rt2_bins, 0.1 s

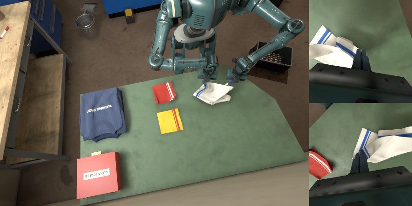R 403 -62 916, 0 1 -100, 34 94 1, 2. L 433 110 891, 0 0 -100, 34 94 0, 2. Base. Camera 875 -401 1843, -39 -1 -92, 17 98 -8

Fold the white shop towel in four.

0 132 124 138 128 128 131 255 131 129 140 128 127 113 255 128 128 128
